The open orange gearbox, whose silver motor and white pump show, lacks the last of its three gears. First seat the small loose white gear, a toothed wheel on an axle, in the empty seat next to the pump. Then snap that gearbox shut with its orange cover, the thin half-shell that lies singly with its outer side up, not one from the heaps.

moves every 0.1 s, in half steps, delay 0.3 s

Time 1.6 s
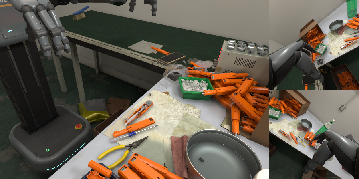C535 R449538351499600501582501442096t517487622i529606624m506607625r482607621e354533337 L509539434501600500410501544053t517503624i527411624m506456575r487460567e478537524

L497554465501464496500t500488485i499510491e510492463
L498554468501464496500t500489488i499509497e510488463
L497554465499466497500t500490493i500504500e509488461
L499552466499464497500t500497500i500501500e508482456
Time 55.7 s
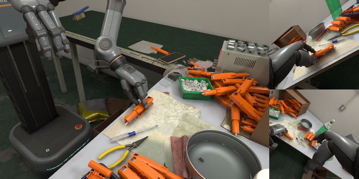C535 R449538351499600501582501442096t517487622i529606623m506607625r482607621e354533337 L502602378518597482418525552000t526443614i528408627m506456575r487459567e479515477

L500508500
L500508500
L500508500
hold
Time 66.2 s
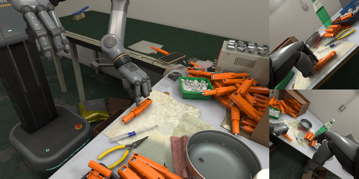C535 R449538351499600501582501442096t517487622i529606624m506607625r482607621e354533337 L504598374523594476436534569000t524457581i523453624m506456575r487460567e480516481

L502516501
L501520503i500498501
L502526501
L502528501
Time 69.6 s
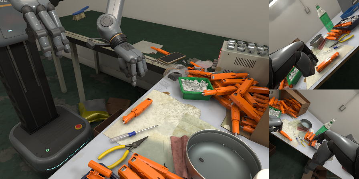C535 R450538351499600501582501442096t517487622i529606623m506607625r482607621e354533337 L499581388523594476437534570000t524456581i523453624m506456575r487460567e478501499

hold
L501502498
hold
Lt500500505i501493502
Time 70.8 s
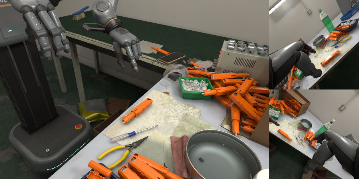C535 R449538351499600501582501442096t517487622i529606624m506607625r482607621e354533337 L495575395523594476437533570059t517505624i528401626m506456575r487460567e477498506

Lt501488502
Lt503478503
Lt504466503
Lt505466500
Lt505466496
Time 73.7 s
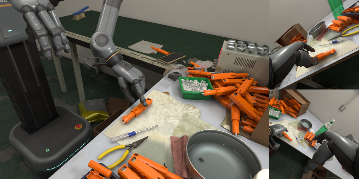C535 R449538351499600501582501442096t517487622i529606623m506607625r482607621e354533337 L500599379518597487417522551004t526449618i528400625m506456575r487460567e478511476

L502514501t500499499
L500514500t500498499
hold
hold
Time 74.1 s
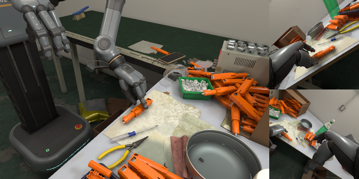C535 R449538351499600501582501442096t517487622i529606623m506607625r482607621e354533337 L501603379519597486420524555003t526448617i528400625m506456575r487460567e478514477

hold
Lt501496498
Li500505501
Li499508502
Lt500498499i499508502
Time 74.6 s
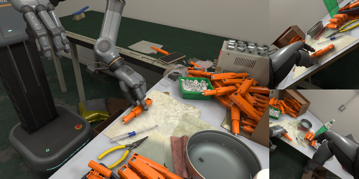C535 R449538351499600501582501442096t517487622i529606624m506607625r482607621e354533337 L501604379519597486420524555001t526446616i528400625m506456575r487460567e479515477

Li499508501
Lt500500499i499508501
Lt500502500i499508501
Lt499503501i499508501
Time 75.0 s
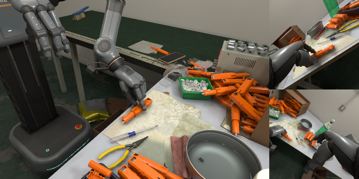C535 R449538351499600501582501442096t517487622i529606623m506607625r482607621e354533337 L501604379519597486420524555000t526443615i528409627m506456575r487460567e479515477

Lt500501500i499508501
Lt500498499
Lt501492496
hold
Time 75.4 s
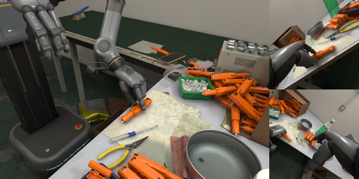C535 R449538351499600501582501442096t517487622i529606624m506607625r482607621e354533337 L501604379519597485420524555000t526447616i527412628m506456575r487460567e479514477

hold
L500500500t501491496
L500496500t501491496
L500490500
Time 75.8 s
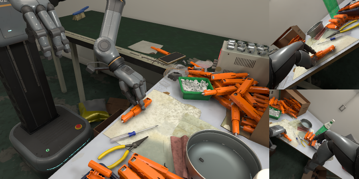C535 R449538351499600501582501442096t517487622i529606624m506607625r482607621e354533337 L501604379519597485420524555000t526445615i527412628m506456575r487460567e479514477

L500484500t501491496
L500482500t501491495
L500480500t501498498
Lt500502500e496484499
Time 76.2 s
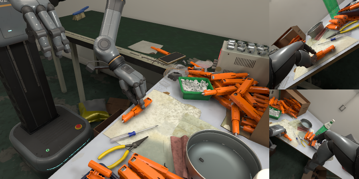C535 R449538351499600501582501442096t517487622i529606624m506607625r482607621e354533337 L501602379519597486420524555000t527437612i527417629m506456575r487460567e478513477

Lt500504501
hold
L500500500t500501500
Lt499505502i500496499
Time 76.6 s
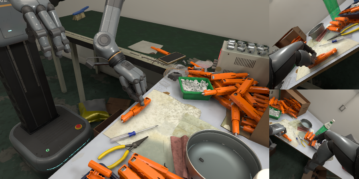C535 R449538351499600501582501442096t517487622i529606623m506607625r482607621e354533337 L501599379519597485420524555000t527437611i527418629m506456575r487460567e478511478

Lt498509504i500494499
hold
Lt499507504i501496500
Lt499504504i500496500
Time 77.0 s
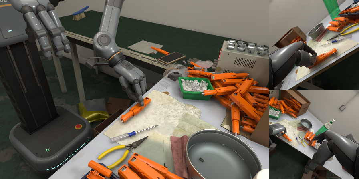C535 R449538351499600501582501442096t517487622i529606623m506607625r482607621e354533337 L501599379519597486420524555000t526442613i527418629m506456575r487460567e478511477

Lt499504504i500495500
Li501494499
Lt500502501i501494499
Li501492498
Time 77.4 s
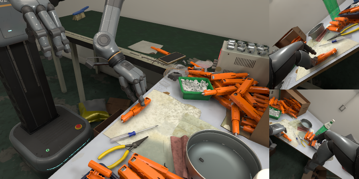C535 R449538351499600501582501442096t517487622i529606623m506607625r482607621e354533337 L501599379519597486420524555000t525449619i527414628m506456575r487460567e478511477

Li501492498
Li501492498
Li501493498
hold
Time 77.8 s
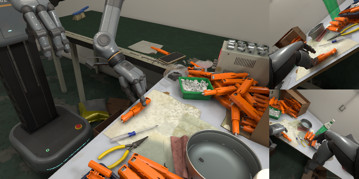C535 R449538351499600501582501442096t517487622i529606623m506607625r482607621e354533337 L501599379519597486420524555003t525451619i528405626m506456575r487460567e478511477

L499502502i500497499
L494510504503498505500i500499500
L494516506504498508500i500501500
L495518503i500500501
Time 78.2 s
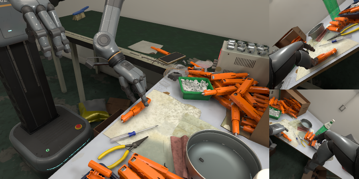C535 R449538351499600501582501442096t517487622i529606623m506607625r482607621e354533337 L501599379519597486420524555007t525451620i529398624m506456575r487460567e478511478

L497518501i500499500
L500516500i500501500
L503512499t500499500i500499500
Li500498499
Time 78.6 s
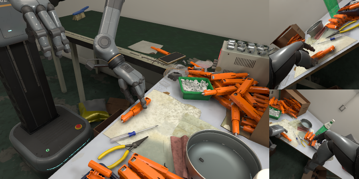C535 R449538351499600501582501442096t517487622i529606623m506607625r482607621e354533337 L499603380516598487419520555008t525451620i529397624m506456575r487460567e478512477

Li500499500
Li500498499
hold
Lt501490495
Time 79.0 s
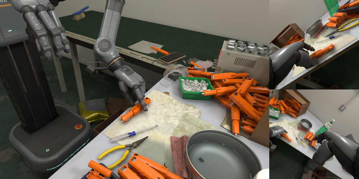C535 R449538351499600501582501442096t517487622i529606623m506607625r482607621e354533337 L500605380516598487419520555007t525451620i529397624m506456575r487460567e478514477

Lt502491495i500502501
Lt501493496i499508502
Lt501497498i499508502
Li499508502
Lt500500499i499508501
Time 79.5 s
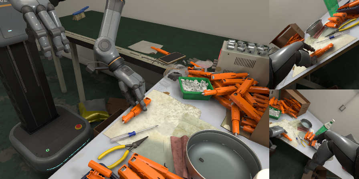C535 R449538351499600501582501442096t517487622i529606623m506607625r482607621e354533337 L500605380516598487419520555000t526442615i528401626m506456575r487460567e478514477

Lt499503500i499508501
Lt499506502
Lt499506502
hold
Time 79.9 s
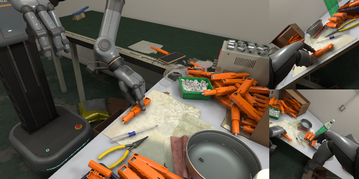C535 R449538351499600501582501442096t517487622i529606624m506607625r482607621e354533337 L500604380516598487419521555000t526444615i528407627m506456575r487460567e478514477

hold
hold
L500498500t502489495
L500494500t502487493i500503500
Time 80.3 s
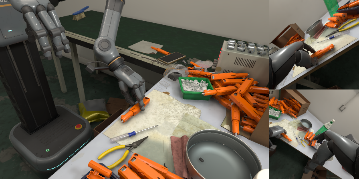C535 R449538351499600501582501442096t517487622i529606623m506607625r482607621e354533337 L500605380516598487419521555000t525450617i527410627m506456575r487460567e478514477

L500488500t502487493
L500486500t502487493
L500484500t502488493
L500482500t502488493e497482503
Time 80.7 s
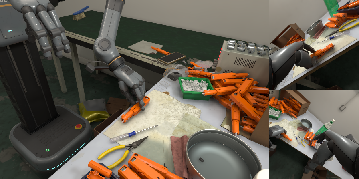C535 R449538351499600501582501442096t517487622i529606624m506607625r482607621e354533337 L500604380516598487419520555000t526443615i528407627m506456575r487460567e478513477

L500488500
Lt500495496
Lt498506503
Lt498506503
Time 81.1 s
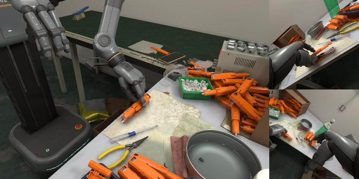C535 R449538351499600501582501442096t517487622i529606624m506607625r482607621e354533337 L500600380516598487419521555000t528431608i527411627m506456575r487460567e478510477

Lt499506502
Lt500503501
Lt500499499i500496499
Lt499506503i501492499
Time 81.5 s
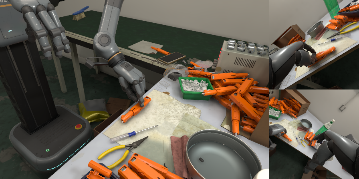C535 R449538351499600501582501442096t517487622i529606624m506607625r482607621e354533337 L500600380516598487419520555000t527436610i527413627m506456575r487460567e478510477

Li501492499
hold
Li501496499
Li500496499
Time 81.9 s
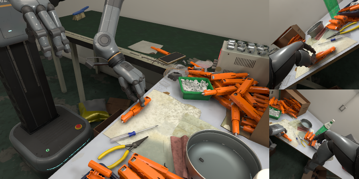C535 R449538351499600501582501442096t517487622i529606624m506607625r482607621e354533337 L500600380516598487419520555000t526441612i528406626m506456575r487460567e478510477

hold
Li500499500
hold
Li500499500
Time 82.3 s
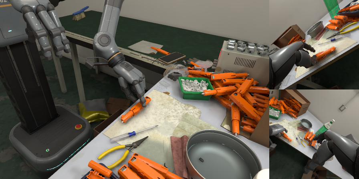C535 R449538351499600501582501442096t517487622i529606624m506607625r482607621e354533337 L500600380516598487419520555000t526443613i528401625m506456575r487460567e478510477

hold
Li500498500
Li500498499
Li500498499
L499504502496502494500i500498499
L499510504489506484500
L498516506489508484500i500496499
L499516504491506490500
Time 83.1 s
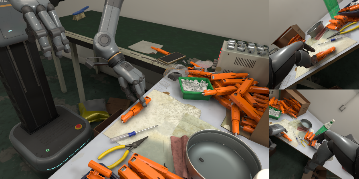C535 R449538351499600501582501442096t517487622i529606624m506607625r482607621e354533337 L500600380517598487419521555000t526443613i528401626m506456575r487460567e478511478

L499516502496502494500
L500516500
L501514498
L500512500
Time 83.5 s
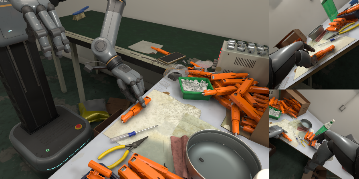C535 R449538351499600501582501442096t517487622i529606624m506607625r482607621e354533337 L500603381525594479424533556000t526443613i529398625m506456575r487460567e480516480

L500508500
hold
Lt500501500
Lt500503501
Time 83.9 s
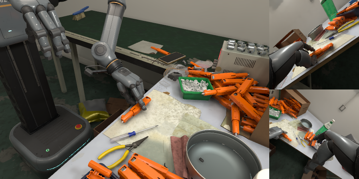C535 R449538351499600501582501442096t517487622i529606624m506607625r482607621e354533337 L500606380526594479424533556000t526443613i529398625m506456575r487460567e480518479

Lt499506502
Lt500499499i500497499
Lt500499500i499505502
Lt501494497i499508502
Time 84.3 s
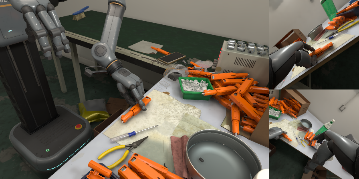C535 R449538351499600501582501442096t517487622i529606624m506607625r482607621e354533337 L500606380526594479424533556000t526443612i529398625m506456575r487460567e480519479

Lt501492496i499508502
Lt501494496i499508501
Lt501495497i499508502
Lt501495497
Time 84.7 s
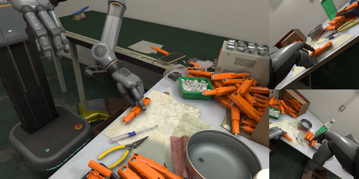C535 R449538351499600501582501442096t517487622i529606624m506607625r482607621e354533337 L500606380526594479424533556000t526442611i528402626m506456575r487460567e480519479

hold
hold
hold
L500498500t500496497
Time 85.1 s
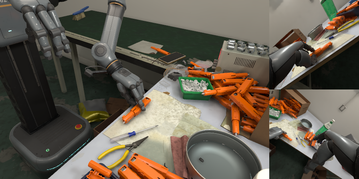C535 R449538351499600501582501442096t517487622i529606624m506607625r482607621e354533337 L500606380526594479424534556000t526440611i528403626m506456575r487460567e480518479

L500492500
L500486500e498486499
L500482500e499482504
L500478500t500497498e499484504
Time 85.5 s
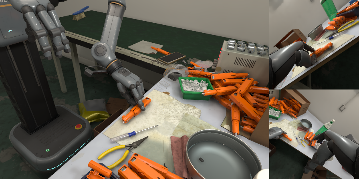C535 R449538351499600501582501442096t517487622i529606623m506607625r482607621e354533337 L500606380526594479424533556000t526440611i528404626m506456575r487460567e480518479

L498476499e499486504
L500484500t500499499e499488504
Le499494502
L500500500
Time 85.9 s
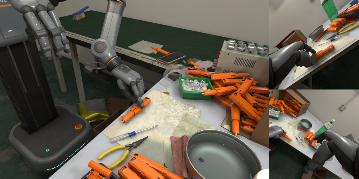C535 R449538351499600501582501442096t517487622i529606624m506607625r482607621e354533337 L500602380526594479424534556000t526437609i527410628m506456575r487460567e479514480

hold
L500500500t499507504i501495499
L500488500t491546516i501494497
L503474499i500500497
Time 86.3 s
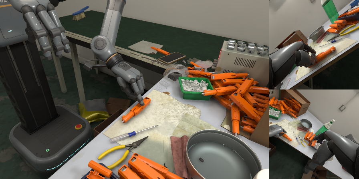C535 R449538351499600501582501442096t517487622i529606624m506607625r482607621e354533337 L500600380526594479424533556000t526436608i527410628m506456575r487460567e479514480

L506472494504496506500t493535509
L508480490510490514500t497516501i499507499
L511490485513486519500t499506500i499511500
L515498482516484522500t500504500i499512500e482480460
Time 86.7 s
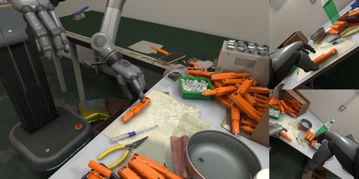C535 R449538351499600501582501442096t517487622i529606623m506607625r482607621e354533337 L501596380525595480423531556028t518478624i528410625m506456575r487460567e479511481

L517500480515482524500t500499500i499511500e479484455
L515500480516482522500t500496500i500502500m500500499r500500499
L509500486511488516500t500501500i500501500m500499500r500501500
Lt500501500i500502500r500501500
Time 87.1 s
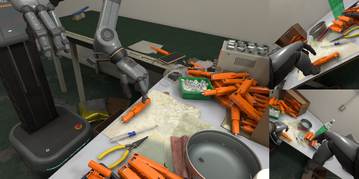C535 R449538351499600500582501442096t517487622i529606623m506607625r482607621e354533337 L503595377510599493413512548028t517484624i526422625m506456575r487460567e475507473

Lt500498499i499507499m500500499r500500499
Lt500499500i500503500m500501500r500499500
Lt500496500i500503500
Lt500500501i500498500m500500501r500500501
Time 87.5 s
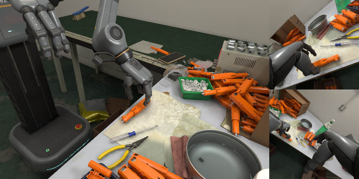C535 R449538351499600501582501442096t517487622i529606624m506607625r482607621e354533337 L504596375503600498410503544025t517483623i526426625m506456575r487460567e474507469

hold
Lt500501500
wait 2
L503512499503502503500
L503524499504504506500
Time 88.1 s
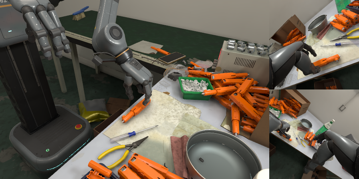C535 R449538351499600501582501442096t517487622i529606623m506607625r482607621e354533337 L504596375503600498410504544023t517481624i526426625m506456575r487460567e474507469

L501528498503504503500
L503524499501502503500
L500520500
L500514500
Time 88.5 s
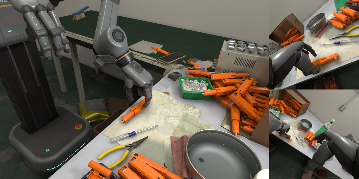C535 R449538351499600501582501442096t517487622i529606623m506607625r482607621e354533337 L504600375501600501411500546023t517481624i526426625m506456575r487460567e474510468

L500510500
hold
hold
hold
